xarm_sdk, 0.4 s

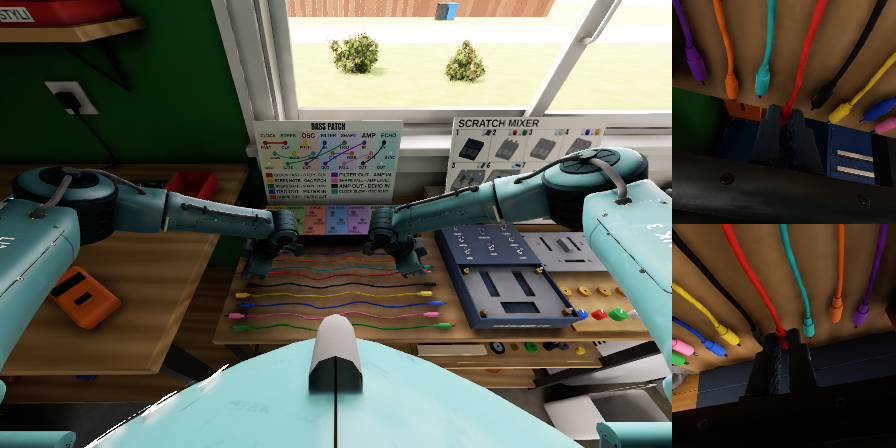R 450 -224 34, 1 -58 -81, 100 -1 1, 9. L 447 235 32, 0 59 -81, -100 -2 -2, 9. Base. Head 0 46. Camera 110 0 559, 70 0 -72, 0 -100 0
right.set_servo_cartesian([450.2, -224.4, 33.5, 179.1, 35.7, 89.1])
right.set_gripper_position(72)
left.set_servo_cartesian([447.1, 235.4, 32.2, -178.7, 35.9, -87.9])
left.set_gripper_position(72)
base.move(0.0, 0.0, 0.0)
head.move(-0.1, 45.9)

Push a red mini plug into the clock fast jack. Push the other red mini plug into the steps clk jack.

right.set_servo_cartesian([451.2, -217.2, 85.1, 173.1, 22.7, 79.6])
right.set_gripper_position(0)
left.set_servo_cartesian([448.0, 230.3, 82.6, -170.7, 26.0, -75.4])
left.set_gripper_position(1)
base.move(-0.2, 0.0, 0.0)
head.move(0.0, 45.8)
